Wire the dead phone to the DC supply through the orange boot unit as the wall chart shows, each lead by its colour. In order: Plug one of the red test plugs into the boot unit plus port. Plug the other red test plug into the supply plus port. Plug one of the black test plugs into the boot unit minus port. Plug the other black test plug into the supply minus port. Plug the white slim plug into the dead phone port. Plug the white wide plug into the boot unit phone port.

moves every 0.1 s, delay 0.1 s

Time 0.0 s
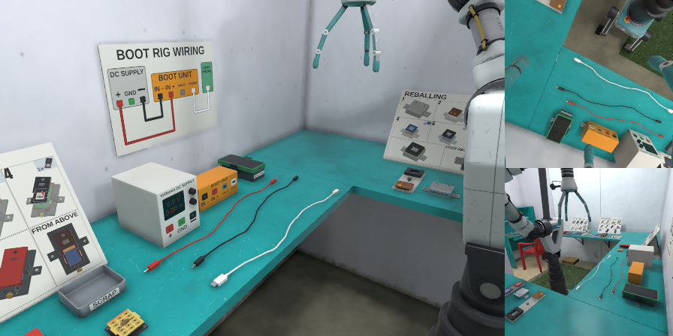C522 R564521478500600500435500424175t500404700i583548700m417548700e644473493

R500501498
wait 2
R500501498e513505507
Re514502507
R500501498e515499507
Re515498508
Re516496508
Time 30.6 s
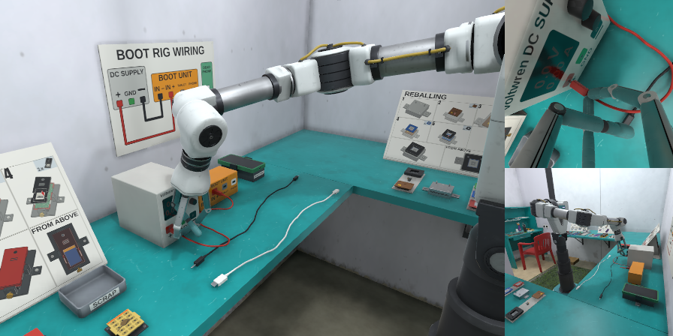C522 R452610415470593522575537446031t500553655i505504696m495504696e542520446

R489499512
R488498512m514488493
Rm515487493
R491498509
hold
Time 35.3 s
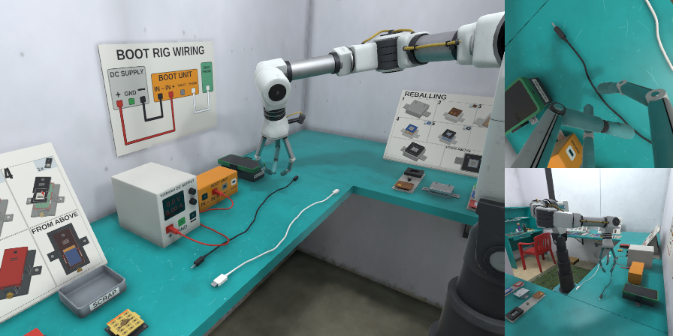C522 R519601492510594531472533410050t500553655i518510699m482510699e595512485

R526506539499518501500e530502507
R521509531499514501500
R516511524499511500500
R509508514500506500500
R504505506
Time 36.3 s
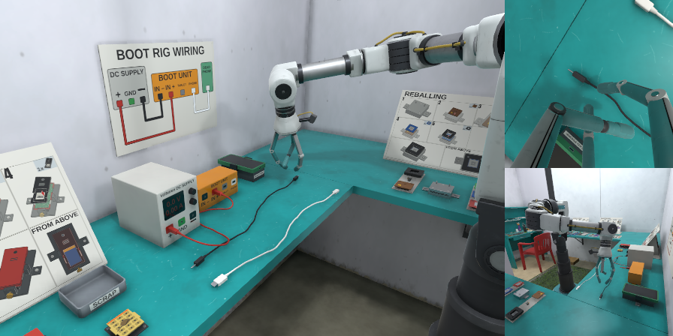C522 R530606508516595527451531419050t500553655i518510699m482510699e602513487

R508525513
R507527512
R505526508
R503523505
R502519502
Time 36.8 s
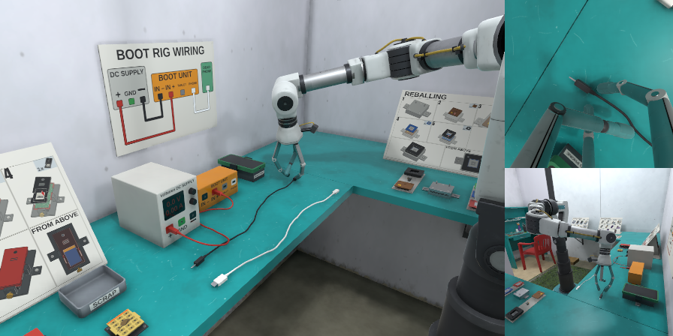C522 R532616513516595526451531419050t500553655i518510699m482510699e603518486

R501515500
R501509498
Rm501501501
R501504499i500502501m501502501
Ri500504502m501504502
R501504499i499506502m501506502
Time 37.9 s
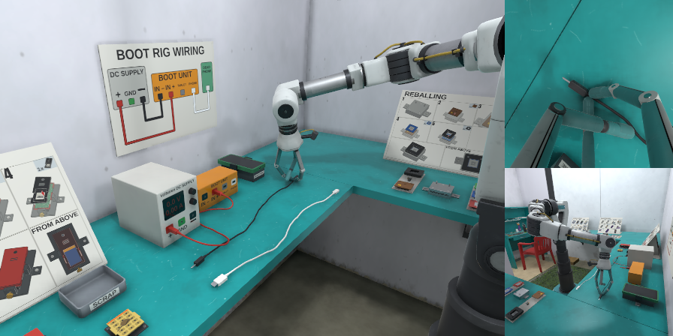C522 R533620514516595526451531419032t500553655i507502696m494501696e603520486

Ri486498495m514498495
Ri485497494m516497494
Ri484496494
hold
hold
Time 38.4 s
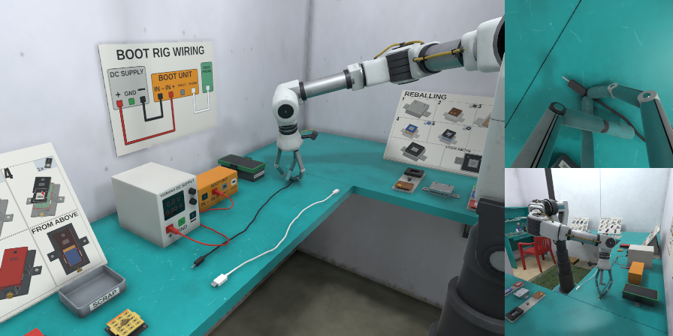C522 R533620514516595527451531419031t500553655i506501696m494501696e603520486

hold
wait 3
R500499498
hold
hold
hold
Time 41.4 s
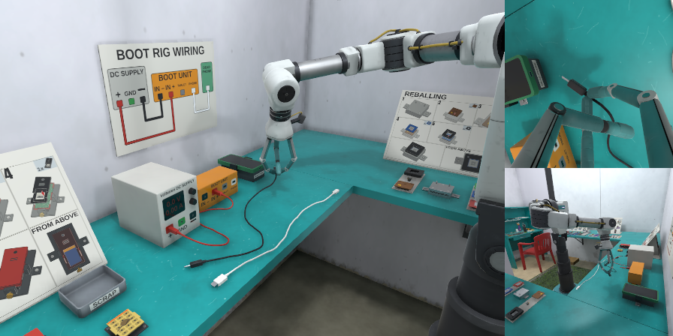C522 R512602485497595531511531406031t500553655i506501696m494500696e594512485

R472500458500478501500e491500497
R472501458500477501500e489500496
R472502458500477500500
R471503459500478500500
R470505460500478500500
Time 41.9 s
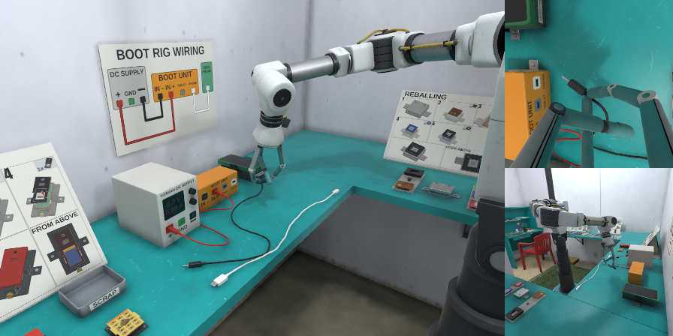C522 R499603467487595528542531415031t500553655i506501696m494500696e583512481

R470507462500478501500
R469509465500478500500
R469511469500479500500
R469512477500481500500
R471513486500484501500
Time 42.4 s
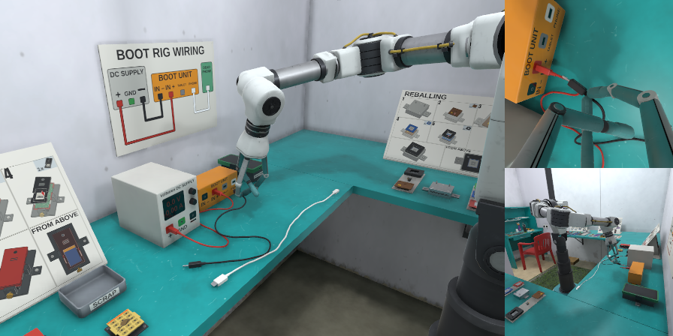C522 R485606452479595522567531432031t500553655i506501696m494500696e572515475

R475512497500489501500
R480510503500493501500
R487506504
hold
hold
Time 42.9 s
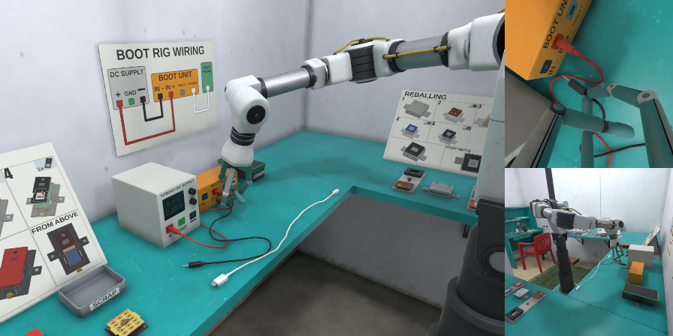C522 R476610451476595519575531442031t500553655i506501696m494500696e569518473

hold
hold
R493501505500496500500
R487502511500493500500
R485502512500493500500
R487502509
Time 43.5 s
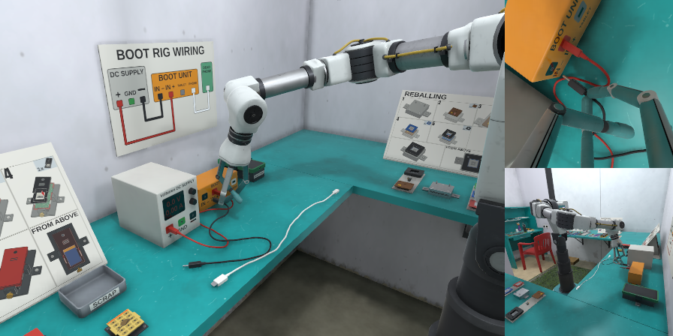C522 R473610454474595518578531445031t500553655i506501696m494500696e569518472

R489501507500499500500
R490500506
R490500506500502500500
R490500507501503500500
R489500508501504500500
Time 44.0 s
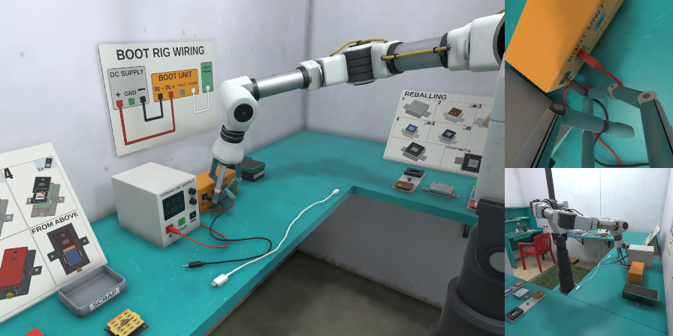C522 R469610457475595517578531446031t500553655i505504696m494503696e566519471

R489500509501504500500e501498501
R488499510500503501500e501497502
R488498511i486490493m515491493e503498503
R489498510501502501500i486486493m514487493
R491498509i486486493m515487493
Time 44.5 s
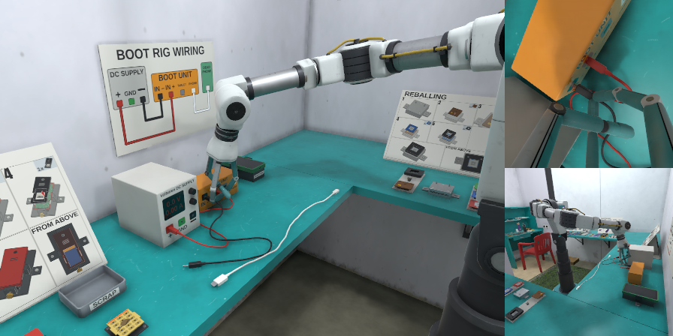C522 R466610459476595518577530443040t500553655i505512697m495512697e563518469

R492498508
R492497507
R493497507
R494498506
R499501501
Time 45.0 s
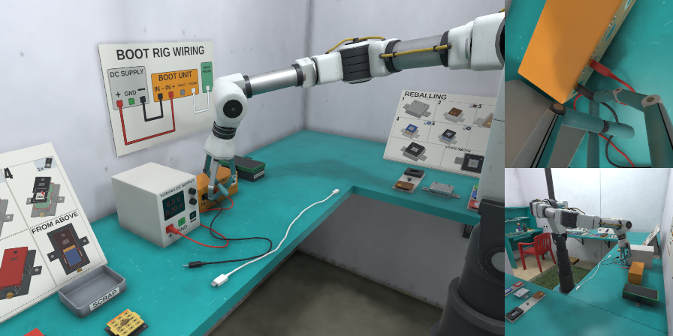C522 R465609460476595518576530442040t500553655i505512697m495512697e563518468

R502504498
R506506494
R509506492
R507504494
hold
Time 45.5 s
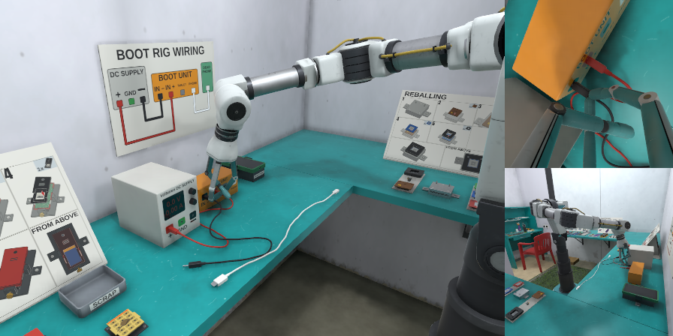C522 R467610458475595519576531442030t500553655i505501696m495501696e565518470

R502502497500500500500
hold
hold
hold
Ri513508501m487508501
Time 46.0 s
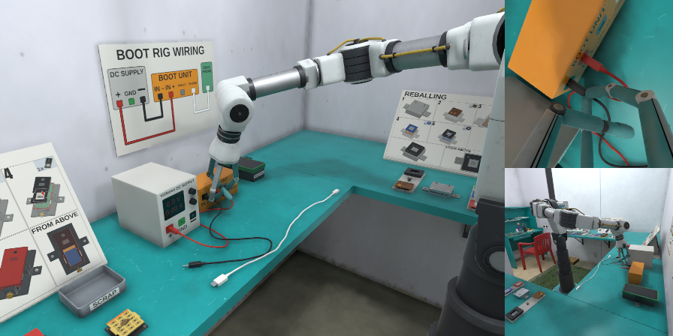C522 R468610458475595519575531442030t500553655i505498695m495499695e565518470

Ri512507501m488507501
Ri513508501m488508501
R500500499i511507502m489507502
Ri504504503m497504503
Ri500502503m500502503
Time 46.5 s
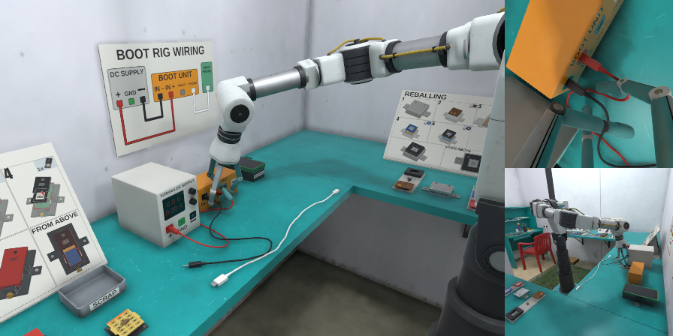C522 R468611458475595519576531442054t500553655i521510698m479510698e565518470

Ri496500502m504500502
hold
hold
hold
R507492490
R514484480500498500500
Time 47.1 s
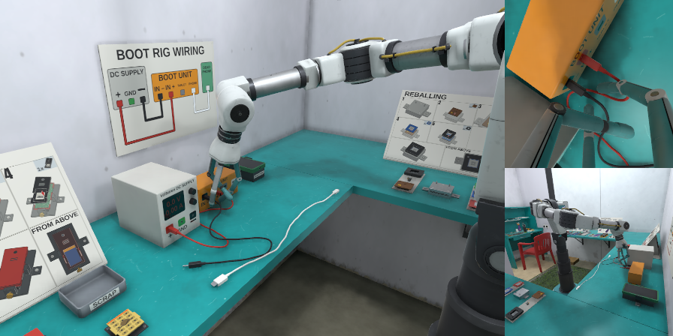C522 R468610458475595519575531442050t500553655i518510700m482510700e565518470

R519478465500491500500
R519479453500484500500
R514484442500477499500
R509489436500474499500
R504493432500473499500
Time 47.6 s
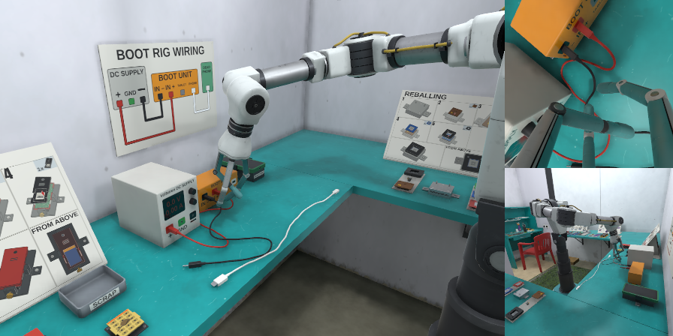C522 R475602440472595514585532458050t500553655i518510700m482510700e567514472

R502496432500473499500
R501498435500474500500
R500501440500475500500
R499503446499478500500e493502494
R497506454499481500500
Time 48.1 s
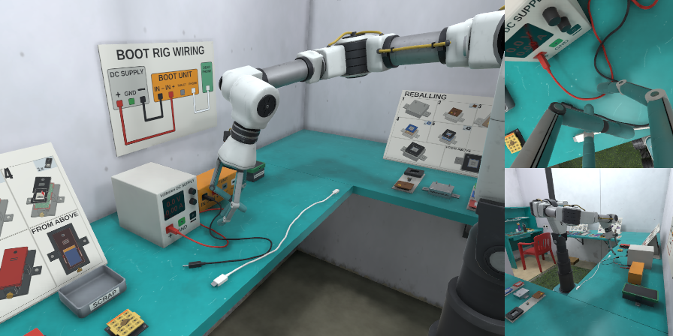C522 R475601412469595503595531494050t500553655i518510700m482510700e559514466

R495510464500485500500
R494515473500488500500
R495512484
hold
hold
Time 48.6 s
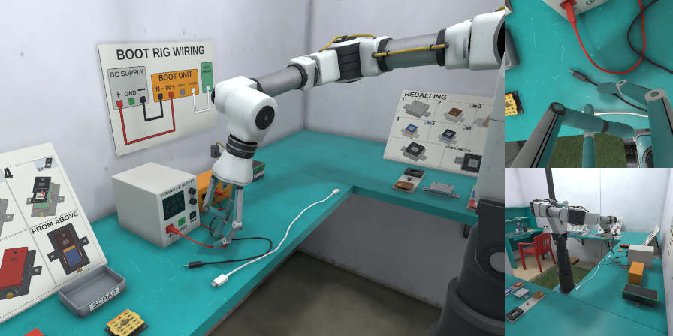C522 R473605399469595497594531512050t500553655i518510700m482510700e554517461

hold
hold
hold
R500502499
hold
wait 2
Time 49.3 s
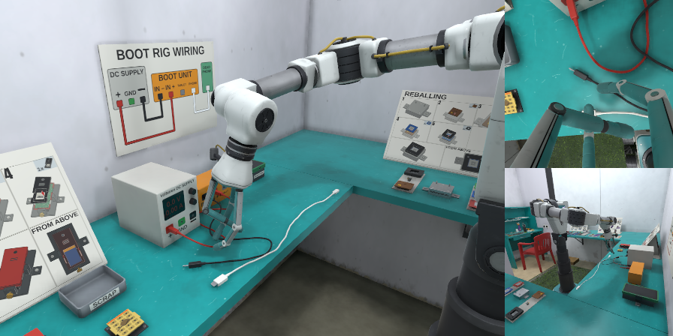C522 R473605399469595496594531512050t500553655i518510700m482510700e554517461

R493509500500498500500
R487518500500496500500
R484526500500495500500
R484528500500495500500
R489527500500496500500
R493524500500497500500
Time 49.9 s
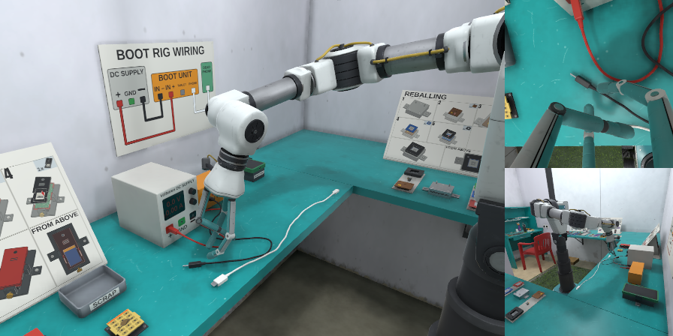C522 R468613399470595494594531517050t500553655i518510700m482510700e552523458

R497520499
R498515499
R499510499
Ri500501500
Ri500502501
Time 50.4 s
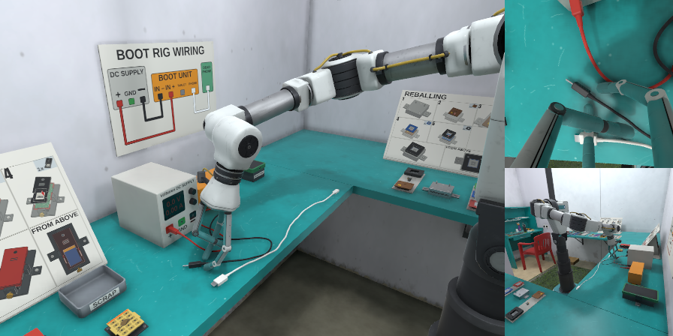C522 R467619399470595493593531519049t500553655i517509699m483509699e552526456

Ri500504501m500502501
Ri500505502m500503502
Ri500506502m500504502
Ri478490492m521489492
hold
hold
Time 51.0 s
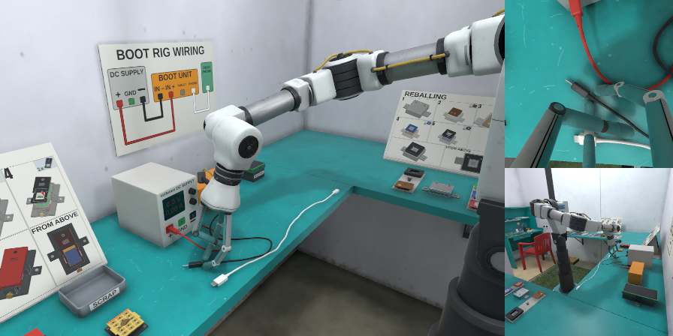C522 R467620399470595494593531519032t500553655i506503695m493502695e552527456

Ri488497495m512498495
Ri487498495m514498495
Ri485497494m515497494
Ri484496493m516496493
hold
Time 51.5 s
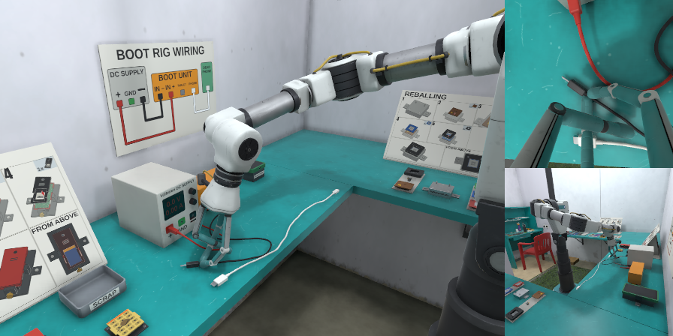C522 R467620399470595494593531519031t500553655i506501695m494500695e552527456

Rm515497494
hold
hold
R500491499
R500481500
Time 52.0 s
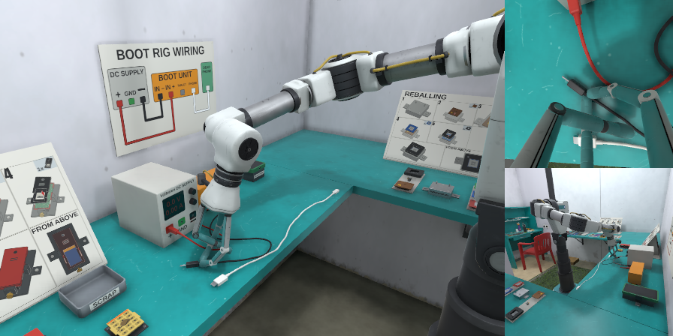C522 R467620400470595494593531519030t500553655i505501695m494500694e552526456

R501472501501505500500
R503469503501509500500
R504470505500513500500
R505474506500513500500
R504482505500510500500
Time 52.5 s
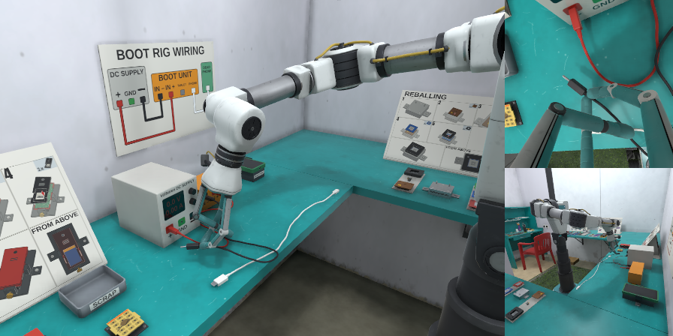C522 R468607402469595498595531507030t500553655i505500695m494500694e553519459

hold
hold
hold
hold
R504500508500508500500
R509499518500516500500
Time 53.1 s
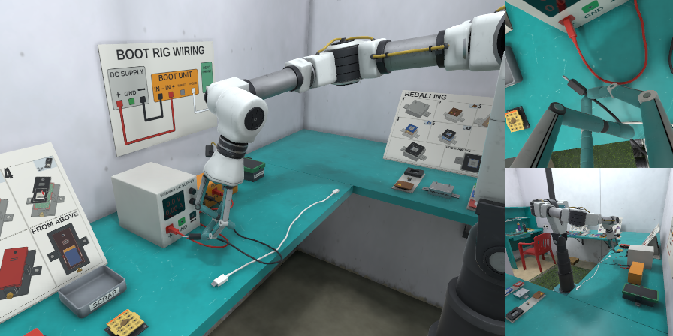C522 R469605403469595499595531502030t500553655i505500695m494500694e553517460

R512499525500521500500
R513500527501523500500
R512504527501523499500e519496518
R510507527501523499500e517497516
R505511526500524500500
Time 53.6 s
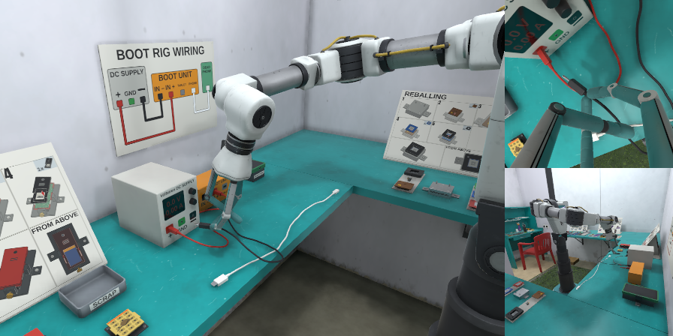C522 R474605414470595509591531473030t500553655i506500695m494500694e557516464

R500514524500523500500
R493514520500518500500
R489512515501512500500
R490508509501506500500
R494504504
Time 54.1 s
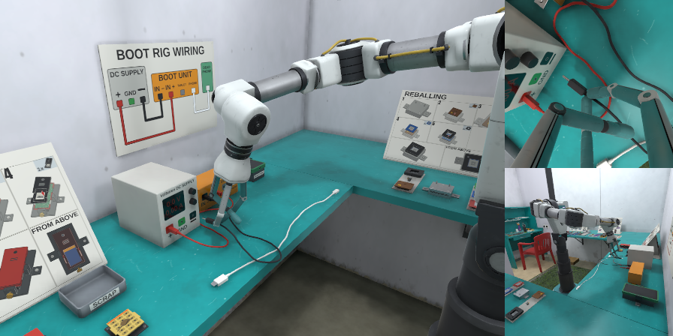C522 R473610425474595516581531449030t500553655i506500695m494500694e557519463

hold
hold
hold
R492501504
R486501508
